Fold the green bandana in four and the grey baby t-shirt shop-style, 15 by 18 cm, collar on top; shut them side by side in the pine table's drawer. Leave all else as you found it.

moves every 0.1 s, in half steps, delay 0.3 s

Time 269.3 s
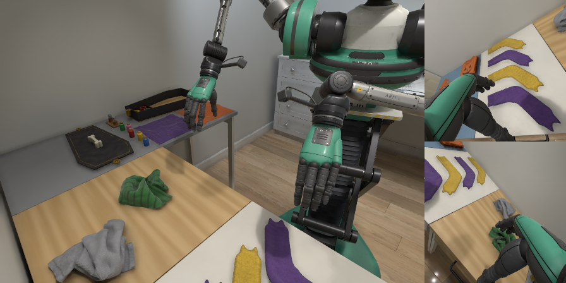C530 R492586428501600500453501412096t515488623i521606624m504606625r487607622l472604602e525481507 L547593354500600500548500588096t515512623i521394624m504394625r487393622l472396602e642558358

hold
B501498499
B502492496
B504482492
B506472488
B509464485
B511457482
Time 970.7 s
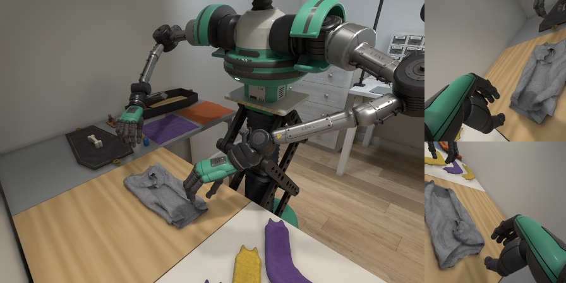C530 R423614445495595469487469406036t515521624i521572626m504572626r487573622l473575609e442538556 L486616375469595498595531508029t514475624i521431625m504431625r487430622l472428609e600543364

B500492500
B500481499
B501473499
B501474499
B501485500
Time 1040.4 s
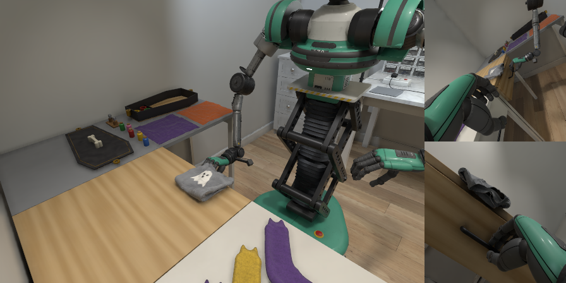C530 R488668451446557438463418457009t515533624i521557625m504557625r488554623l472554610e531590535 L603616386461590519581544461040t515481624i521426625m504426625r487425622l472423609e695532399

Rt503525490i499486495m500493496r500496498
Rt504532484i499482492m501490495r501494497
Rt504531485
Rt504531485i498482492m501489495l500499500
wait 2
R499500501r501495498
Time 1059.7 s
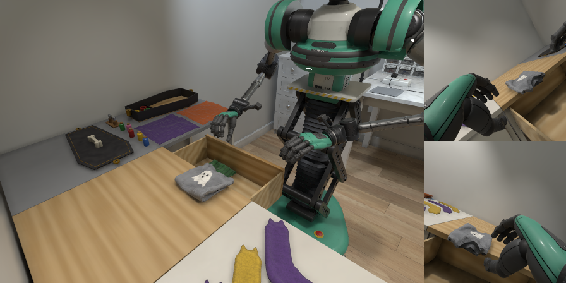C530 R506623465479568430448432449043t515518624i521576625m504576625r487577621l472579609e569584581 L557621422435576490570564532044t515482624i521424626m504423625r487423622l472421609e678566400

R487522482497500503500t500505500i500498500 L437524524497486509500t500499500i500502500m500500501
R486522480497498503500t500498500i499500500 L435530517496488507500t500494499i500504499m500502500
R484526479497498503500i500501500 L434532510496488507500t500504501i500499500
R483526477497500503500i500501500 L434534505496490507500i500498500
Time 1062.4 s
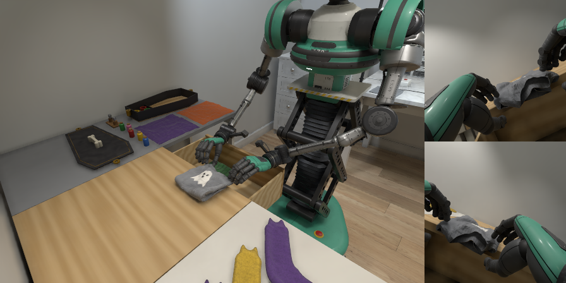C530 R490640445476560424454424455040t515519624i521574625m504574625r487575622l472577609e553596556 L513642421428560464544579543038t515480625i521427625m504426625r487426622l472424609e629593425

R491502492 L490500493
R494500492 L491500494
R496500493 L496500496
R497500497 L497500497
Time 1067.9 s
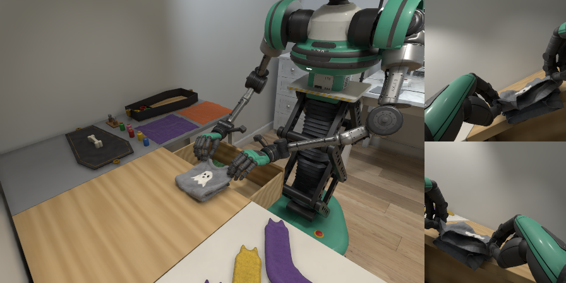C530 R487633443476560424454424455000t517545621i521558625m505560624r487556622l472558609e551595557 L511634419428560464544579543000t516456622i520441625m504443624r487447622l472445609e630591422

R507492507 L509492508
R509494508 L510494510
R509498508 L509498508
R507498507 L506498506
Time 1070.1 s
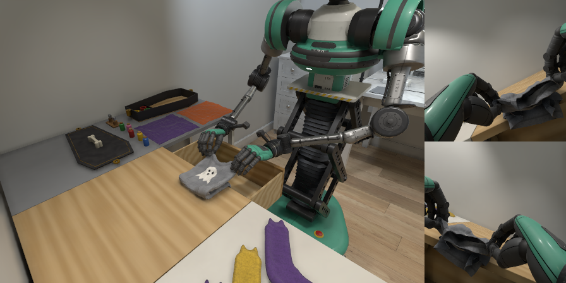C530 R492631447476560424454424455000t517545621i521558625m505560624r487556622l472558609e555594562 L514631422429561465545578544000t516456622i520441625m504443624r487447622l472445609e634592421

R506510506 L506508506
R504510504501500499500 L504510504
R504512504 L504512504
R504512504 L504512504501500499500
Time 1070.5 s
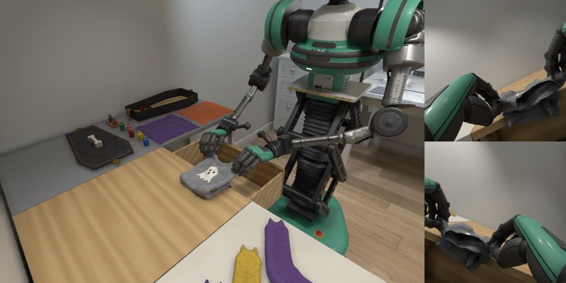C530 R493633448476560424453424455000t517545621i521558625m505560624r487556622l472558609e556594562 L515633423429561465545578544000t516456622i520441625m504443624r487447622l472445609e635592422

R504512504 L504510504
R504510504 L503508503
R504506501 L503506503
R501504501 L501506501
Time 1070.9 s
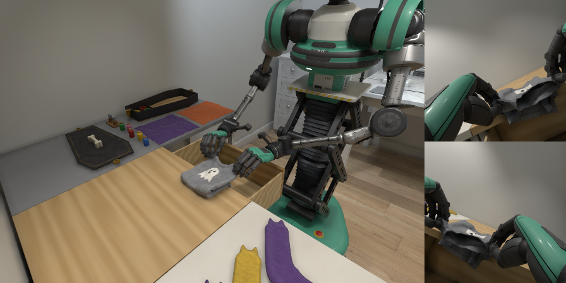C530 R494635449476561424453424455000t517545621i521558625m505560624r487556622l472558609e557594563 L516635424429562465546577545000t516456622i520441625m504443624r487447622l472445609e635593423

R500502500501500499500
hold
hold
hold
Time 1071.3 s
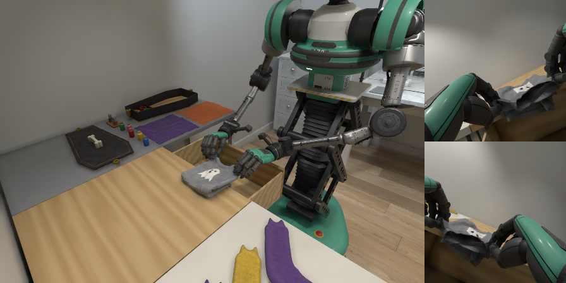C530 R495637450476560424453424455000t517545621i521558625m505560624r487556622l472558609e557594562 L516637425430562465546577545000t516456622i520441625m504443624r487447622l472445609e635593424

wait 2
L501498499
L500496497t500491497i500510497m500503499r500499500l500499500
L497496497499500501500t499501500i500503499m500498500r500494500l500494500
L496496496t499508502i501499500m500497501r500493500l500493500
L497498497499500501500t499516502i500493500m500491501r500489500l500492500
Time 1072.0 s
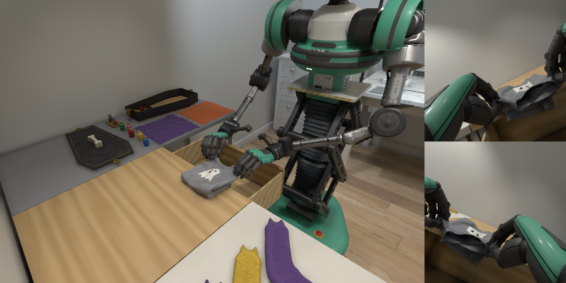C530 R494637450476561424453425454000t517545621i521558625m505560624r487556622l472558609e557594562 L516637425430562465546577545000t516456622i520441625m504443624r487447622l472445609e635593424

L497498497t499511502i500496500m500497500r500496500l500496500
L494498497499500501500t500510501i500494500m500494500r500493500l500493500
L493496496t500502500i500498500m500499500r500498500l500497500
L491498494497500500500t500506500i500493500m500493500r500493500l500492500
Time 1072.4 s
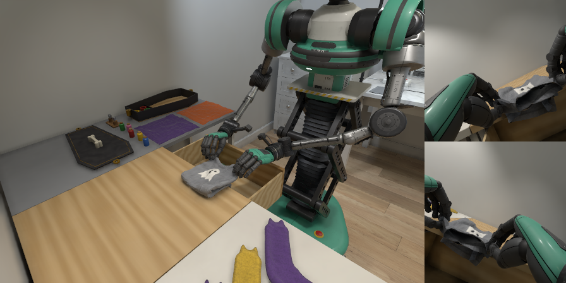C530 R494637450476561424453425454000t517545621i521558625m505560624r487556622l472558609e557594562 L516636424429561465545577544010t515464624i521439625m504439625r487439622l472438609e634593423

L490498493497498500500t500501500i500498500m500498500r500498500l500498500
L487498493t500506500i500494500m500494500r500494500l500493500
L486498494499498501500t500502500i500499500m500498500r500498500l500498500
L486500494497498500500t500507500i500493500m500493500r500493500l500493500
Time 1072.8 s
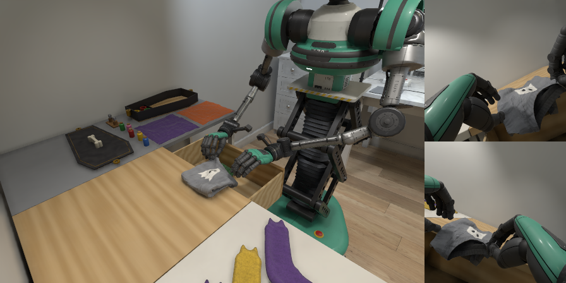C530 R494637450476561424453425454000t517545621i521558625m505560624r487556622l472558609e557594562 L514636423429561464545578543024t515473624i521433625m504434625r487433622l472431609e633593423

L486498494497498500500t500502500i500498500m500498500r500498500l500499500
L487498493497498500500t500507500i500494500m500494500r500494500l500494500e483494500
L490498496497498500500t500502500i500499500m500499500r500499500l501499500
L493502496497498500500t500507500i500494500m500494500r500494500l501493500
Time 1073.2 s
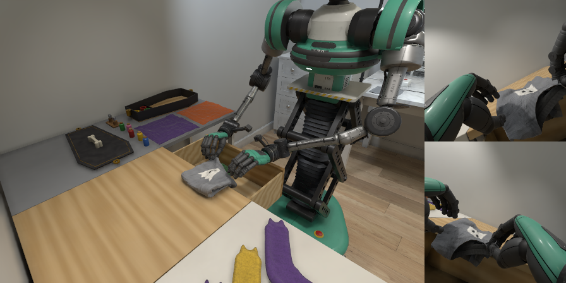C530 R494637450476561424453425454000t517545621i521558625m505560624r487556622l472558609e557594562 L512636422429560462544579543034t515477624i521429625m504428625r487428622l472426609e630593425

L494504500499498501500t500502500i500498500m500499500r500498500l500498500
L493504499497498503500t500507500i500493500m500494500r500493500l500494500
L494504500t500502500i500498500m500498500r500498500l500499500
L494504497497498500500t500506500i500494500m500493500r500494500l500494500
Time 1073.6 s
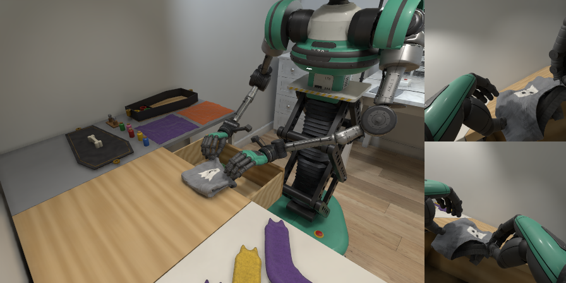C530 R494637450476561424453425454000t517545621i521558625m505560624r487556622l472558609e557594562 L510636420430559460543580542044t515483624i521424626m504423625r487423622l473421609e628592425

L496504499497498500500t500507500i500493500m500493500r500493500l500494499
Li500494500
hold
Ll500499500
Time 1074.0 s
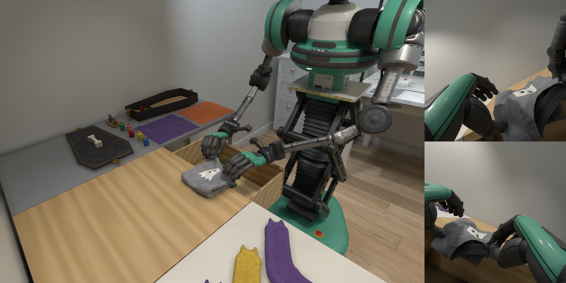C530 R494637450476561424453425454000t517545621i521558625m505560624r487556622l472558609e557594562 L508637420430558459542581541055t515488624i521418626m504418625r487418622l472415610e626592427

hold
hold
L500500500
hold
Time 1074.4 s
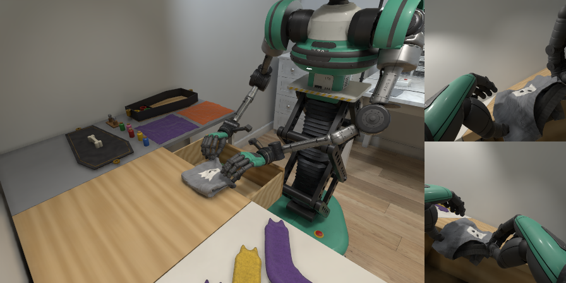C530 R494637450476561424453425454000t517545621i521558625m505560624r487556622l472558609e557594562 L508637420430557458542581541067t515494624i521412626m504413625r487412622l472410609e625592427

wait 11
L506496506503500497500t500502500i500497500m500497500r500498500l500498499
L510490510506500494500t500503500r500497500l500497499
L513488513504498493500t500505500i500496500m500495500r500496500l500496499
L511492511504498493500t500503500m500497500
L510500510503498494500t500505500i500495500m500495500r500495500l500497499
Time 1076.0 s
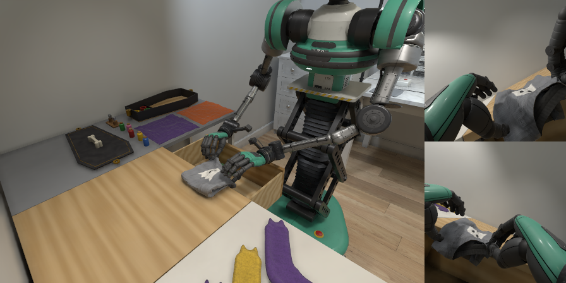C530 R494637450476561424453425454000t517545621i521558625m505560624r487556622l472558609e557594562 L509637421431559458543580542069t515495625i521411626m504411625r487410622l472409608e625592427

R500500500 L507504510503498494500m500497500r500497500
L504510510t500505500i500495500m500495500r500495500l500495498
L503514506503498497500
L500518500501498496500t501505500i500495500m500494500r500494500l500495498
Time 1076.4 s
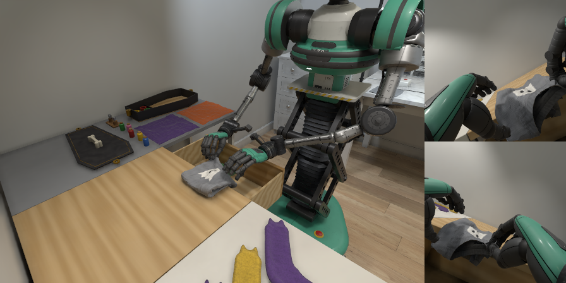C530 R494637450476561424453425454000t517545621i521558625m505560624r487556622l472558609e557594562 L511636423434563459546577544080t515501625i521406626m504406625r487405622l472405607e629593427

L496516499501498496500i500497500m500497500r500497500l500497499
L494518497501498496500t500505499i500496499m500495500r500495499l500496498
L496516499t500503499
L496516496499498499500t500503499i500496499m500496500r500496500l500497498
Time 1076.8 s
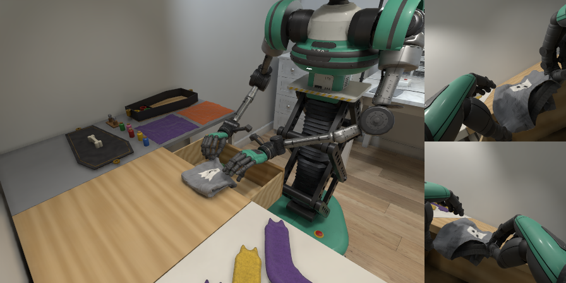C530 R494637450476561424453425454000t517545621i521558625m505560624r487556622l472558609e557594562 L511639424436565459547575546092t515507625i521399626m504400626r487400622l472401605e628594428

L491514494i500498500
L487514490497498500500t500502500i500498500m501498500r500498500l500498499
L487512487497498500500
L487510487496498501500t500501500m500499500
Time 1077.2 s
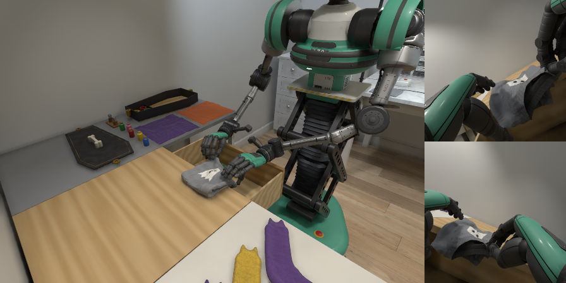C530 R494637450476561424453425454000t517545621i521558625m505560624r487556622l472558609e557594562 L510643423438566458548575546096t515510623i521395624m503396626r487395622l472398604e626594430

L486506486497500503500
L486506486496500504500
L486504486496500504500
L489504489497500503500
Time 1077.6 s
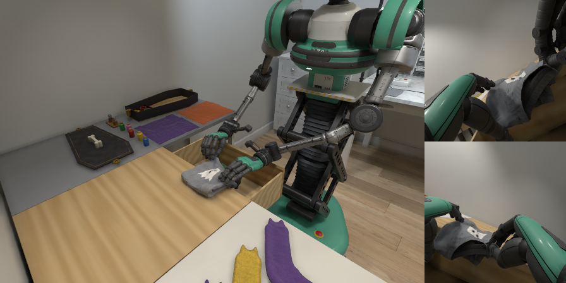C530 R494637450476561424453425454000t517545621i521558625m505560624r487556622l472558609e557594562 L508645420438565456547576545096t515512623i521396625m504394626r487394621l472396602e622593432

L491500492497500503500
L496500496
L499500499
hold
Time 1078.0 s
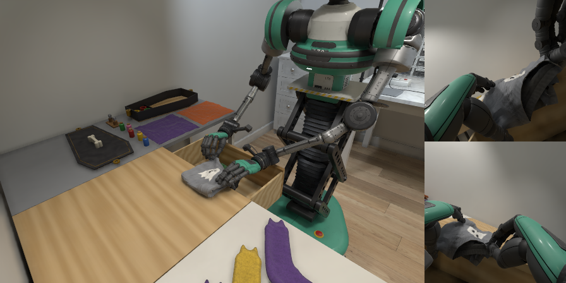C530 R494637450476561424453425454000t517545621i521558625m505560624r487556622l472558609e557594562 L505646418436562455545578543096t515512623i521396625m504394626r487393621l472396602e618592434

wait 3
L496498496499500501500t500499501
L493498493499502504500t500498501i500499500m500502500r501502500l500501501
L490496490497502506500i500501501m500500499r501503500
L493498490t500492502i500505501m500503500r500508500l500505503
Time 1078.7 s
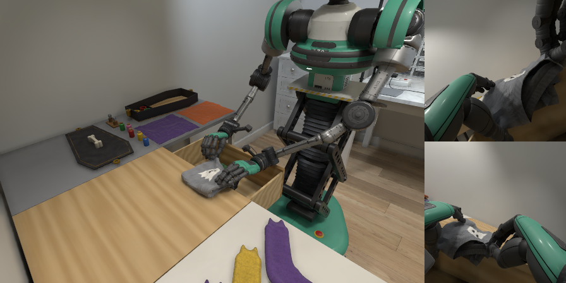C530 R494637450476561424453425454000t517545621i521558625m505560624r487556622l472558609e557594562 L504646417436561454544579543096t515512623i521396625m504394626r487393621l472396602e617591434

L491496492496502504500t500487503i500509502m500504500l500505503
L491496492497502506500t500483503i500509502m500506501r500505500
L491496492497502506500t500484502i500506500m500506500r500503500l500503501
L491494492499502504500t500488501i500503499m500505500l500502501
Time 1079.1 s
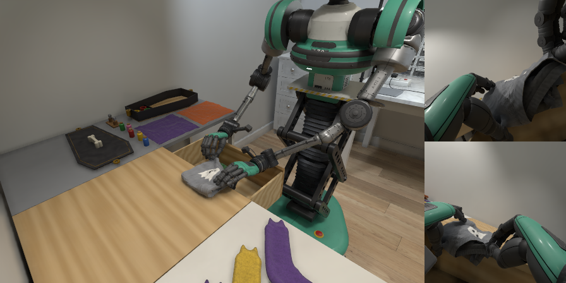C530 R494637450476561424453425454000t517545621i521558625m505560624r487556622l472558609e557594562 L503645416434559454542581541096t515509624i521399626m504395625r488398621l472398604e615590435

L493494493497502503500t500491501i500501499r500502500
L494492494497502503500t500492500i500501498m500503500r500502500l500502501
L500490497499502504500t500490500i500501499m500503500r500503500
L501490499t500489499i500502499m500503500l500502501
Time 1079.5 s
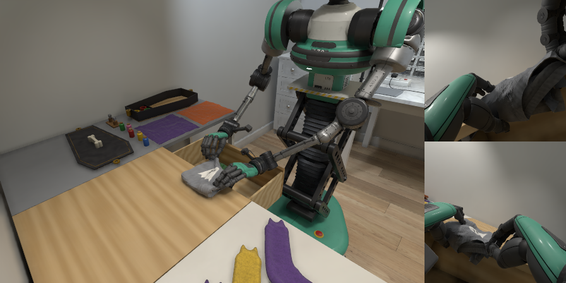C530 R494637450476561424453425454000t517545621i521558625m505560624r487556622l472558609e557594562 L501645414431556454540583539069t515492627i521412629m504403625r487403621l472403606e612589436

L504488501t500488499i500503500m500503500r500503500l500502501
L506488503501502501500t500488499m500503500r500503500l500503501
L509490506t500490498i500504499m500504499r500504500l500504501e514502480
L509488508501502501500t500489498m500504500r500504500l500503501
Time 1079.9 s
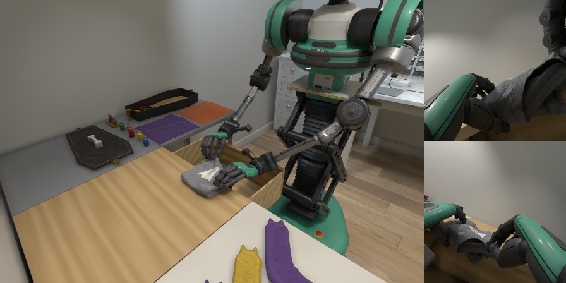C530 R494637450476561424453425454000t517545621i521558625m505560624r487556622l472558609e557594562 L501644414429554454539584538067t516492627i521414627m504406625r488406621l472405607e612589435

L510486510503502500500t500487498i500504499m500505500r500505500l500504501
L510486510t501483497i500507499m500508500r500508500l500507501
L507492504503502497500t500489498i500507499m500509499r500511500l500511500
L503494503t500497499i500505499m500508499r500512500l500512500
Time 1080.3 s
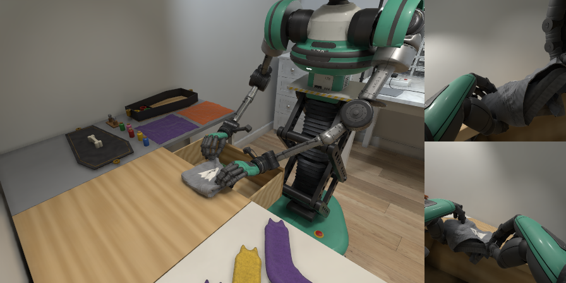C530 R494637449476561424452425454000t517545621i521558625m505560624r487556622l472558609e557594562 L502642415429554456539584538059t515489625i521419626m504411625r488411621l472409608e615590432

L503496500503502500500i500504500m500506500r500510500l500509500
Lm500505500r500507500l500506500
L501500501t499501500r500504500l500504500
Lm500502500r500503500l500503500
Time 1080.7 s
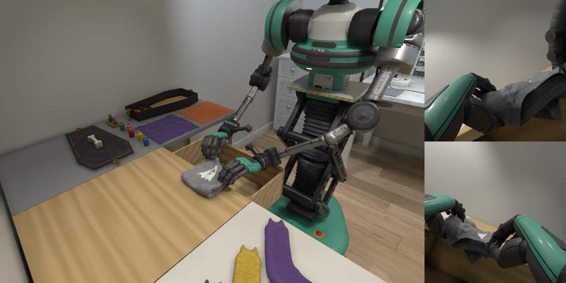C530 R494637450476561424453425454000t517545621i521558625m505560624r487556622l472558609e557594562 L504640417429556457541582539037t516475623i521426625m504420624r488423621l472422609e619590429

hold
Lt500501501r500502500l500502500
hold
hold
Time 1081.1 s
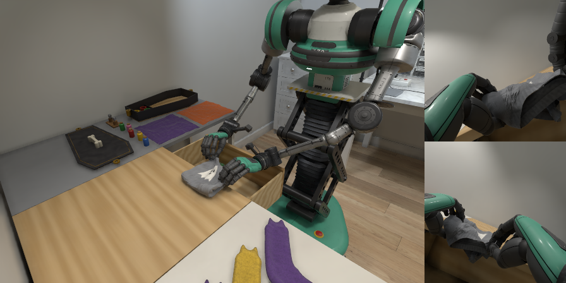C530 R494637450476561424453425454000t517545621i521558625m505560624r487556622l472558609e557594562 L504640417428556458540582540035t515477623i521429625m504425625r488430621l472429609e619590429

Lm500501500r500501500
Ll500501500
Lt500498499i500502500m500502500r500501500
L503498503501502499500t500493499i500504500m500503500
L504498504503502497500t501488498i500507499m500504500
L506498506503502497500t501483496i500509498m500505499r500501500l501501500
L506498506504502499500t501485496i500509498m500506499r500503500l501503500
L506498506504502499500t501489496i500507498m500506499r500504500l500504500
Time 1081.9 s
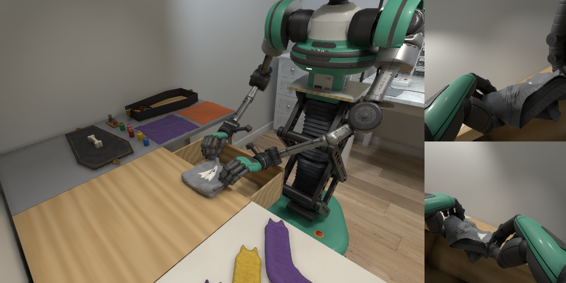C530 R494637450476561424453425454000t517545621i521558625m505560624r487556622l472558609e557594562 L504640417428556459541582540029t515474624i521432625m504428625r488433621l472431609e619590429

L504498504506502497500t501493498i500506499m500505500r500504500l500504500
L504500501i500506499r500503500l500503500
L504500501506502497500t500494499m500503500r500503500l500503500
Lt500492498i500507499m500504500r500503500l500503500
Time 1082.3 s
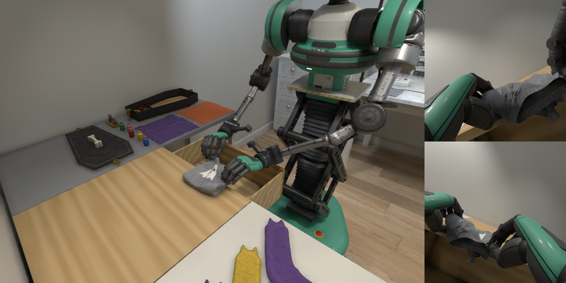C530 R494637450476561424453425454000t517545621i521558625m505560624r487556622l472558609e557594562 L505640418428558462543580542008t516460620i521439623m504435624r488436621l472434609e622591427

L501498501506502497500m500504499r500503500l500503500
Lt501491497i499508498m500504499r500503500l500503500
Lt501490497i499509498m500504499r500503500l500503500
Li499509497
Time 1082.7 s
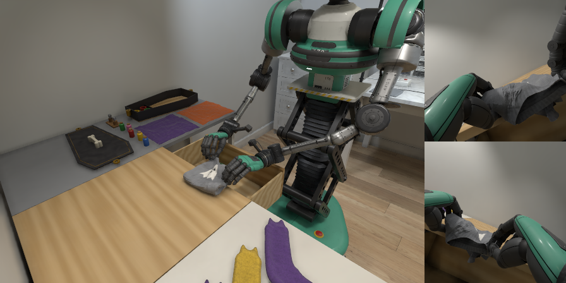C530 R494637450476561424453425454000t517545621i521558625m505560624r487556622l472558609e557594562 L506640419429561464545578544006t516460621i521440624m504438625r488440621l472438609e624591426

Lt501489496m500504499r500502500
Lt501488496i500510497m500504499r500502500l500502500
hold
L500498500501500499500m500504499
Lt501487495i499511496m500505498r500501500l500501500
hold
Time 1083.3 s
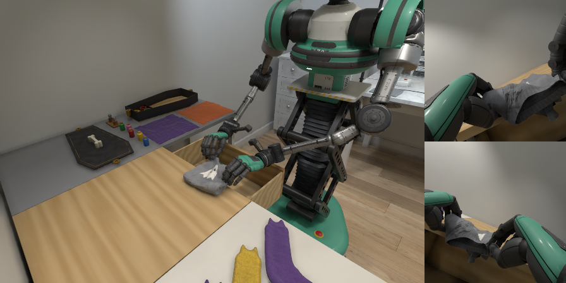C530 R494637450476561424453425454000t517545621i521558625m505560624r487556622l472558609e557594562 L506640419429562466546577545005t516460622i521441625m504440625r488445621l472442609e624591426

Lr500501500
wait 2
Rt500507498i499493498m500498500r500501500
Rt499498501i500498499m500500501r500504500l500503500
Rt499489503i500503500m500502501r500507500l500506500 Ll500501500
Rt499487503i500504501m500503501r500506500l501506500
Rt499488502i500505501
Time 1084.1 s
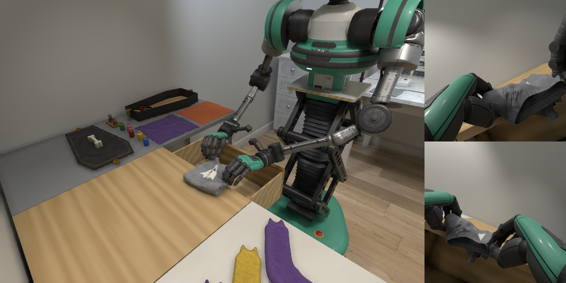C530 R494637450476561424453425454000t517544621i521558625m504560624r487556622l472558609e557594562 L506640419430562466546576545004t516460622i520441625m503441624r488446621l472444609e624591425

Rt499496501i500501500m499500500r500501500l500501500
Rt500496500i500503500m500503500r500503500l500504500
Rt500497500i500503500m500503500
hold
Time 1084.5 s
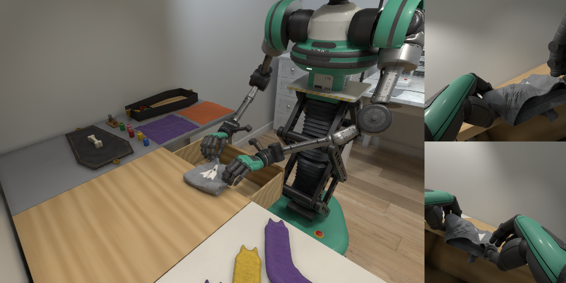C530 R494637450476561424453425454015t515532624i521562625m504562625r487563621l473565609e557594562 L506640419430562466546576545004t516460622i520441625m503441624r488446621l472445609e624591425

Rt500499500l500500499
R500500497t500497500i500503500m500503500r500503500l500503500
Rl500503500
hold
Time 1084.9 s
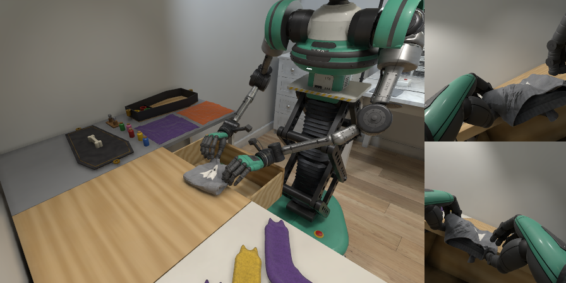C530 R494637450476561424453425454022t515528624i521565625m504565626r487566622l473568609e557594562 L506640419430562466546576545004t516460622i520441625m503441624r488446621l472445609e624591425

R500500500
Rt500497500i500503500m500503500r500503500l500503500
R499500499t500499500i500501500m500501500r500501500l499500500
R500502497t500495500i500505500m500505500r500505500l500505500
R500502497499498499500t500499500i500501500m500501500r500501500l500501500
R500502497t500494500i500505500m500505500r500506500l501505500
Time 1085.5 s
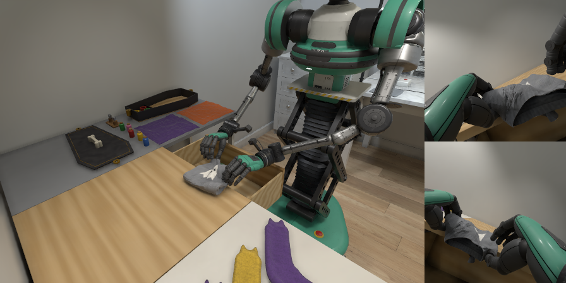C530 R494637449476561424453425454029t515525624i521569625m504569626r487569622l473572609e557594562 L506640419430562466546576545004t516460622i520441625m503441624r488446621l472445609e624591425

R500500497500498497500t500499500i500501500m500501500r500501500l501500500
R501502496500498497500t500494500i500505500m500505500r500505500l500505500
R500502497500496497500t500499500i500502500m500502500r500502500l500502500
R499504496499496499500t500495500i500505500m500505500r500505500l500506500
